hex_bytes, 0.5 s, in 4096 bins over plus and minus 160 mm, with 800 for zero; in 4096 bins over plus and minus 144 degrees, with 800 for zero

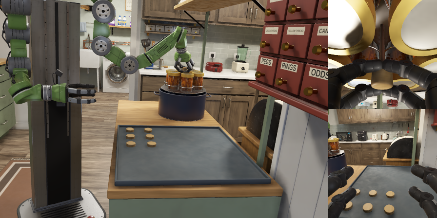R -271 251 1078, 96 0 27, 27 0 -96, 81, tips 18 -48 147, 18 48 146, -18 48 146, -18 -49 146. L 141 210 1653, 23 81 54, -92 -1 40, 0, tips 19 6 133, 18 -7 134, -18 -6 133, -18 7 132. Base. Camera 485, 2 27 96, 100 -7 0

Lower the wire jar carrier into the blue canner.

8027FC8018008008005B380080080080080080080080080080080080081A80281B800800800FFF7F97F77F480081C7E78008187EB8007EB7F6800800800
